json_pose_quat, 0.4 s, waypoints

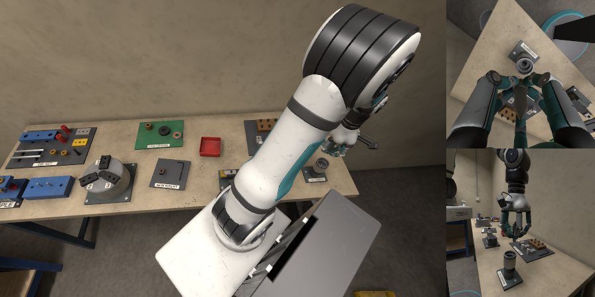R 12 -477 191, 1 -2 -100, 81 58 0, 22, tips 0 -19 145, 18 -5 145, 11 16 145, -11 16 145, -19 -6 145. Camera -10 134 842, 40 -40 -82, -71 -71 0
{"arm": {"position": [0.012, -0.477, 0.191], "rotation": [0.007, 0.458, 0.889, -0.006], "gripper": 0.022, "thumb": [0.000, -0.019, 0.145], "index": [0.018, -0.005, 0.145], "middle": [0.011, 0.016, 0.145], "ring": [-0.011, 0.016, 0.145], "little": [-0.019, -0.006, 0.145]}}

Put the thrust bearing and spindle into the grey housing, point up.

{"arm": {"position": [0.004, -0.473, 0.176], "rotation": [0.000, 0.462, 0.887, -0.001], "gripper": 0.008, "thumb": [0.000, -0.005, 0.137], "index": [0.001, 0.000, 0.135], "middle": [0.000, 0.003, 0.136], "ring": [-0.001, 0.002, 0.136], "little": [-0.001, -0.003, 0.135]}}
